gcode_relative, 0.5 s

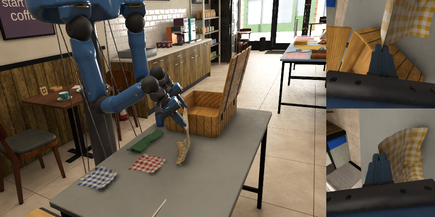R 547 -156 1006, 53 24 -81, -75 -33 -58, 2. L 452 57 1006, 52 24 -82, -75 -34 -58, 2. Base. Camera 996 -1052 1451, -49 80 -34, 87 49 -7

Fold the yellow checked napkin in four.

T1 G91 G1 X37.0 Y16.6 Z-30.2 A-2.0 B4.4 C-0.5 S0.0
T2 G91 G1 X37.4 Y17.1 Z-30.3 A-2.2 B4.1 C-0.4 S0.0
